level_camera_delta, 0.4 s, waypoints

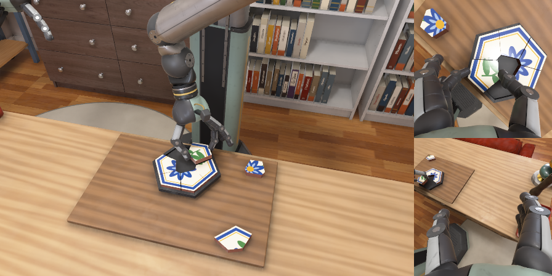R -486 423 797, 20 64 -74, -97 0 -26, 126, tips 0 -75 145, 23 74 147, 0 74 147, -23 74 147. L -20 634 605, 21 92 -33, -89 3 -46, 51, tips 0 37 145, 23 -78 145, 0 -31 147, -23 -79 145. Base. Camera 693, 0 70 71, 100 0 0

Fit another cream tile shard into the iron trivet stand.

R500500500i500500500m500500500r500500500 L499510501500500499485t500486498i500499500m500519495r500500500 B500500500
